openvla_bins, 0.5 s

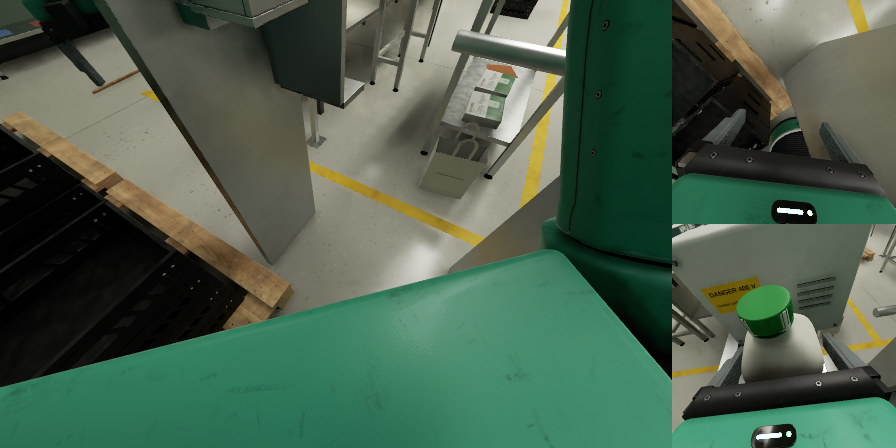R -131 -427 266, 44 -40 80, 86 44 -26, 110. L -433 -311 461, 9 54 84, 98 -20 2, 110. Camera 1111, 0 -53 -85

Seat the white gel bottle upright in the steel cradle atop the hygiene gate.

101 152 81 127 128 128 255 128 128 128 128 128 128 255
